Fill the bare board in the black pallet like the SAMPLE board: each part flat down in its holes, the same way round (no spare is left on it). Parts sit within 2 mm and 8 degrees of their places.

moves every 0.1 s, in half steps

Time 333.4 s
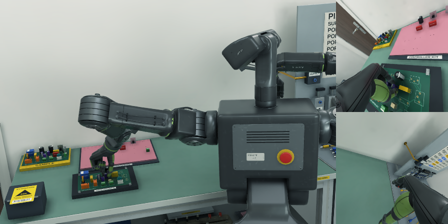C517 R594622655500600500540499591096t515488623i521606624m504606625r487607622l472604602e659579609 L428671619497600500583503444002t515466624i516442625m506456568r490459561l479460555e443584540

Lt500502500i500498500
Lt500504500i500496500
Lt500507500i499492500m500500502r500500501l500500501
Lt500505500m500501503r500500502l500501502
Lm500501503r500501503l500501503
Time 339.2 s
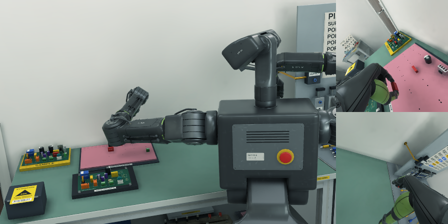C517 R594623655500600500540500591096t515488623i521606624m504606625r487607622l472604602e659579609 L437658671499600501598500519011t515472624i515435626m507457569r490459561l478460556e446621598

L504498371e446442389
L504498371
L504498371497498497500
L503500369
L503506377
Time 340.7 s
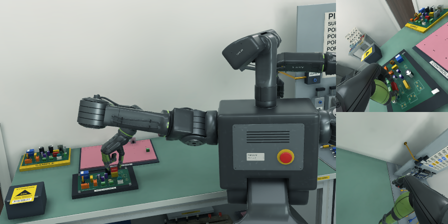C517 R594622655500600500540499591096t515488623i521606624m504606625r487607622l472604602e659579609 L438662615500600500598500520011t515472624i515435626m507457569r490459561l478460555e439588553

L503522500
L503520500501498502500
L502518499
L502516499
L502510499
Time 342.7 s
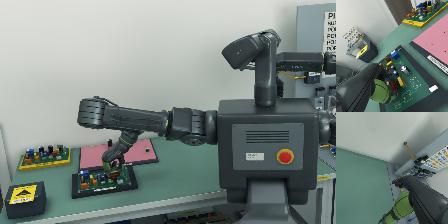C517 R594622655500600500540499591096t515488623i521606624m504606625r487607622l472604602e658579609 L438671615500600500598500519011t515472625i515435626m507457569r490459560l479459555e438590556

Lt501495499i500505499
Lt500498500i500502500
Lt500501500i500499500
Lt500503500i500497500
Lt500505500i500495500
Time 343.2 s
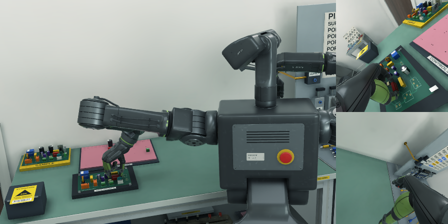C517 R594622655500600500540499591096t515488623i521606624m504606625r487607622l472604602e659579609 L438670615500600500598500519015t515474625i515433626m507457569r490459560l479459555e438590556

Lt500505499i500494499m500500502r500500502l500500502
Lt500503499i500497499
Lm500500502r500500502
L503496500m500500504r500500502l500500502
L503488500t500499500r500500502
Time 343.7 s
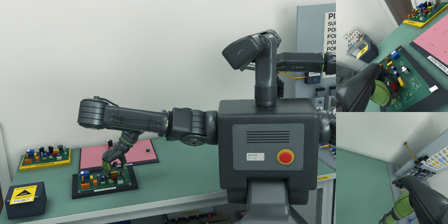C517 R594622655500600500540499591096t515488623i521606624m504606625r487607622l472604602e659579609 L438670615500600500598500519020t515478624i515429625m507457573r490459563l478460558e438590556

L503476500r500500502
L501458504500504500500i500501500r500500502l500501501
L501446517500510500500
L499458547500522500500r500501501
L498478577500538500500l501501501
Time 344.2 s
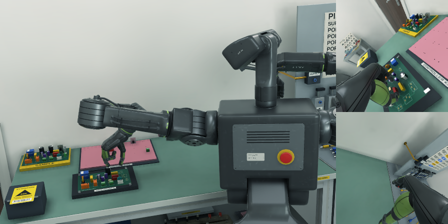C517 R594622654500600501540499591096t515488623i521606624m504606625r487607622l472604602e659579609 L438660623500600500600500507019t515477624i515429625m507457574r490460566l478461559e438590555

L496492603500552500500
L496496619502558499500
L498498625502562499500
L498498628503564500500
L498498628503564500500
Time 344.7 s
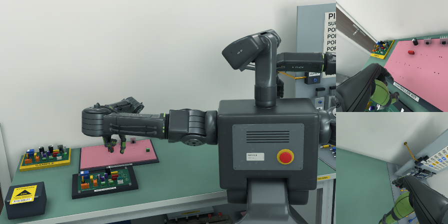C517 R594622655500600500540499591096t515488623i521606624m504606625r487607622l472604602e659579609 L436660651501600499591498459019t515477624i515429625m507457574r490460566l479461560e437601569

L496498629503564500500
L495498627504564502500
L496498626504564502500
L498500628504564502500
L497502623504562502500e546550599
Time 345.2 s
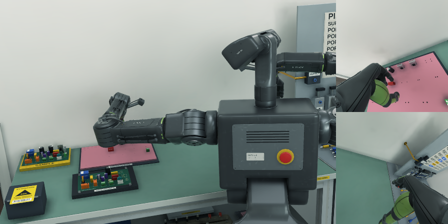C517 R594623655500600500540499591096t515488623i521606624m504606625r487607622l472604602e659579609 L435661689501600498548498412019t515477624i515429625m507457574r490460566l479461560e442618590

L497510611504556502500e556534601
L497514595504548502500
L499512562504532502500
L501506533504516502500
L500500510
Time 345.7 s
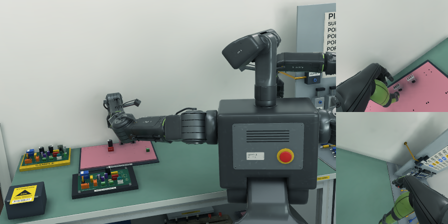C517 R594623655500600500540500591096t515488623i521606624m504606625r487607622l472604602e659579609 L434664708500600499518499402019t515477624i515429625m507457574r490460566l479461560e455623611

L501498502501502502500
hold
hold
hold
hold
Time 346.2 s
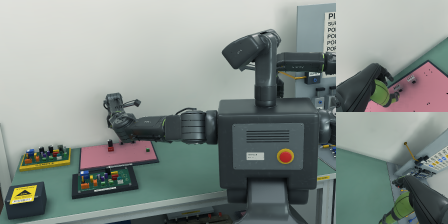C517 R594622655500600500540500591096t515488623i521606624m504606625r487607622l472604602e659579609 L434664708500600500518500402019t515477624i515429625m507457574r490460566l479461560e456623611

L502502496t500496500i500504500
L502506496
L503508497t500496500i500504500
L505508496
L503508497t501488497i502512497m500500498r500499498l500499498
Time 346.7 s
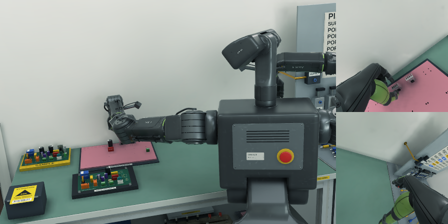C517 R594622655500600500540500591096t515488623i521606624m504606625r487607622l472604602e659579609 L434666708500600500518500402013t515473624i515433625m507457574r490460566l479461560e456624611

L500508497t500496499i500505499m499500500r500499500l500499500
L503506497t501487496i502512496m500500498r500500498l500500498
L503504497t500501501i500499501m500500501r500500501l500500501
L503502497t500497500i500503500m500499498r500500498l500500498
Lt500496499i500504499m500500497r500500497l501499497
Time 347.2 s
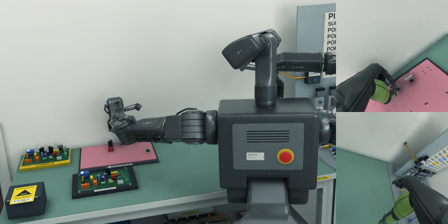C517 R594622655500600500540500591096t515488623i521606624m504606625r487607622l472604602e659579609 L434669708500600500518500402001t515465623i516441624m506456572r490460564l478460558e456625611

Lt500496499i500504499
L500498497t500498500i500501500m500500497r500500497l501499498
Lt500500501i500500501m500500497r500500497l500500498
Lt500501501i500499501r500499498
hold
Lt500499500i500501500m500500501r500499501l500500501
Lt500497499i500503499
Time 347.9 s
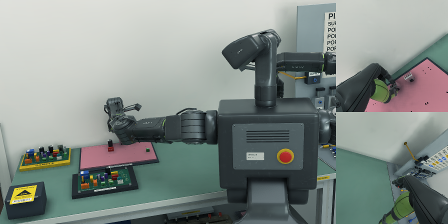C517 R594622655500600500540500591096t515488623i521606624m504606625r487607622l472604602e659579609 L434669708500600500518500402002t515466624i516441625m507457567r490459560l478460554e456625611

L503494497
L503492497
L502482496
L502468496
L502446490
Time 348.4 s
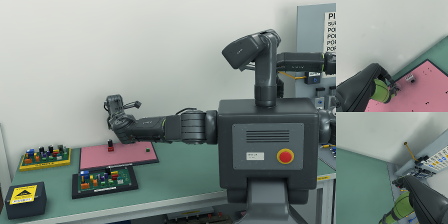C517 R594623655500600500540500591096t515488623i521606624m504606625r487607622l472604602e659579609 L434665708500600500518500402001t515465623i516442625m507457568r490459561l478460555e455624611

L503432482
L502444452500498500500
L506468421
L505488395
L509496380
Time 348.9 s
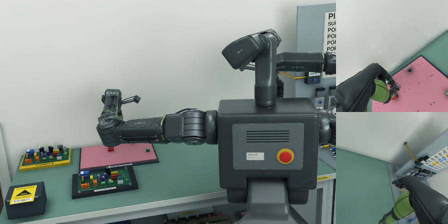C517 R594622655500600500540500591096t515488623i521606624m504606625r487607622l472604602e659579609 L435655693499600500519500402001t515465623i516442625m507457568r490459561l478460555e444619594

L509496372
L513496369499498498500e468398374
L512496372
L511498373
L509500374
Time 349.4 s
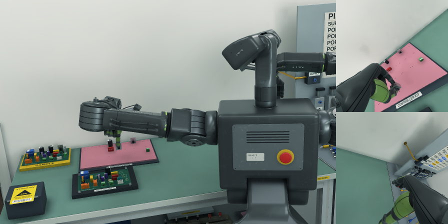C517 R594622655500600500540500591096t515488623i521606624m504606625r487607622l472604602e659579609 L438655656498600500520500402001t515465623i516442625m507457568r490459561l478460555e437594561

L509504374
L508510386500498497500
L507514404e528466426
L505512437
L505506468
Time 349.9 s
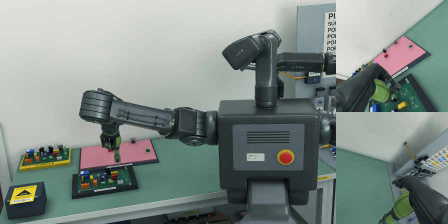C517 R594622654500600500540499591096t515488623i521606624m504606625r487607622l472604602e659579609 L439658632500600500520501402001t515465623i516442625m507457568r490459561l478460555e444580539

L503504487
hold
hold
hold
L502506499500498500500
L500516500
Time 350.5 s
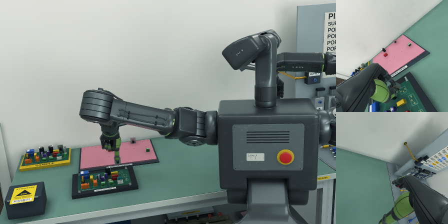C517 R594622655500600500540499591096t515488623i521606624m504606625r487607622l472604602e659579609 L439660631500600500521500402001t515465623i516442625m507457568r490459561l478460555e445580539

L500522500502496499500
L502522499503496500500
L504520499
L504514499
L502510499
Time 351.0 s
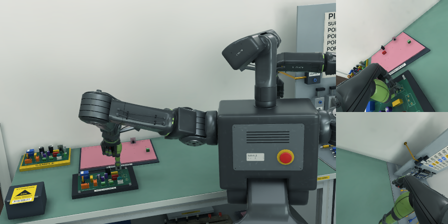C517 R594622655500600500540499591096t515488623i521606624m504606625r487607622l472604602e659579609 L439666631500600501523501403001t515465623i516442625m507457568r490459561l478460555e443581540

L500506500
hold
hold
hold
L504498499
hold
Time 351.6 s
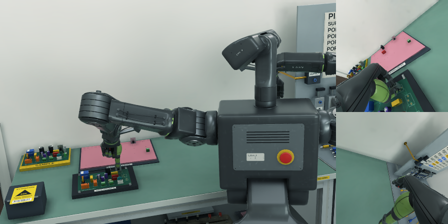C517 R594622655500600500540499591096t515488623i521606624m504606625r487607622l472604602e659579609 L439667631500600501523501403001t515465623i516442625m507457568r490459561l478460555e443582541

L503500500
L502502499
L502502499
L502502499
L503502500
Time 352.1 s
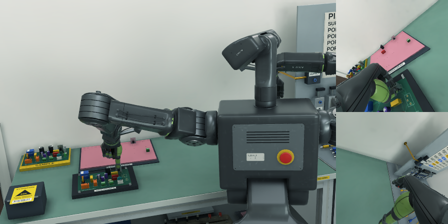C517 R594622655500600500540499591096t515488623i521606624m504606625r487607622l472604602e659579609 L439667631500600501523501403001t515465623i516442625m507457568r490459561l478460555e443582541

L502502499
L502502499
hold
hold
L502496499
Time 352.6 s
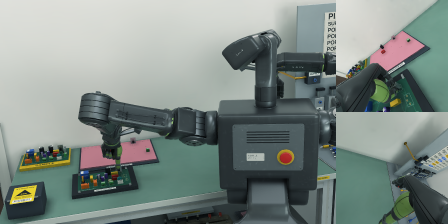C517 R594622655500600500540499591096t515488623i521606624m504606625r487607622l472604602e659579609 L439668631500600501523501403001t515465623i516442625m507457568r490459561l478460555e443583541

L502494499
L502492499
L503492500
L503492500
hold
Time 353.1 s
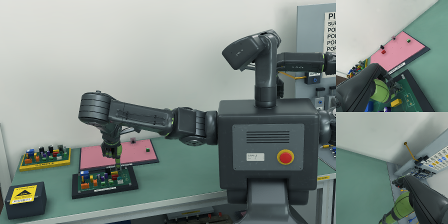C517 R594622655500600500540499591096t515488623i521606624m504606625r487607622l472604602e659579609 L439667631500600501523501403001t515465623i516442625m507457568r490459561l478460555e443582541

L502496499
hold
hold
L502498499503500500500
L502500499504500499500
L502502499
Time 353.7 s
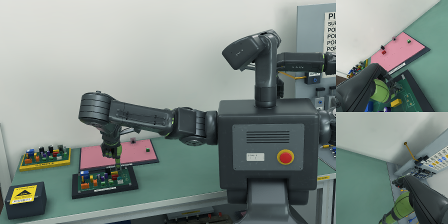C517 R594622655500600500540499591096t515488623i521606624m504606625r487607622l472604602e659579609 L439667631500600503523503403001t515465623i516442625m507457568r490459561l478460555e443582540

L500502500
L503504500
L503504500
L502504499
L502504499
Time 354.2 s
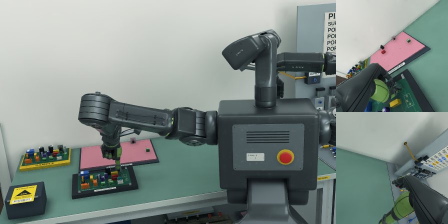C517 R594622655500600500540499591096t515488623i521606624m504606625r487607622l472604602e659579609 L439669631500600503523503403001t515465623i516442625m507457568r490459561l478460555e443583541

hold
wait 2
Lt500499500i500501500
Lt501500500i500501500
L502498499t500502500i500498500
Lt500504500i500497500
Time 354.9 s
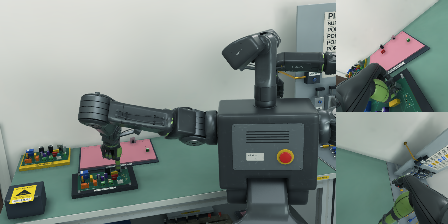C517 R594622655500600500540499591096t515488623i521606624m504606625r487607622l472604602e659579609 L439669631500600503523503403002t515466624i516441625m507457568r490459561l478460555e443583541

Lt500503500
Lt500503500i500497500m500500502r500500502l500500501
Lt500502500i499497500r500501503l500501502
Lt500502501m500501503r500501503l501501503
L502494499t500502501i499498501m500500502l501501503
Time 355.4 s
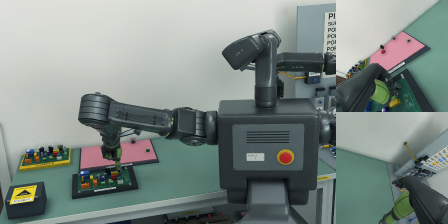C517 R594622655500600500540499591096t515488623i521606624m504606625r487607622l472604602e659579609 L439669631500600503523503403008t515470624i516437625m507457570r490459563l478460557e443583541

L502486499m500500502r500500502
L501472504500498500500i500499500m499500502
L498458514500496500500m499500502l500500501
L493458542500488500500
L485472577498478501500
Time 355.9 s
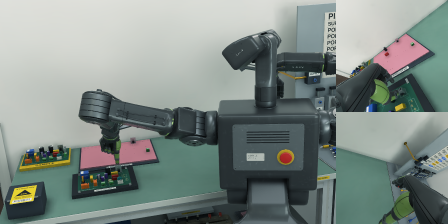C517 R594622655500600500540499591096t515488623i521606624m504606625r487607622l472604602e659579609 L438662634500600503525503403011t515472625i515435625m506457574r490460566l479461559e443582542

L476488607498470501500
L468496629498464501500
L467498640498460501500
L468498644498458501500
L468500639498458501500
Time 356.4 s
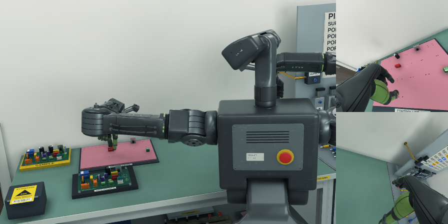C517 R594622655500600500540499591096t515488623i521606624m504606625r487607622l472604602e659579609 L429660669500600501557501418011t515472625i515435625m506457574r490460566l479461560e437604572

L470504632498460501500e546608653
L473506619500464503500e567576647
L479506604501470504500e575542632
L481514585500474503500
L485508561501482504500
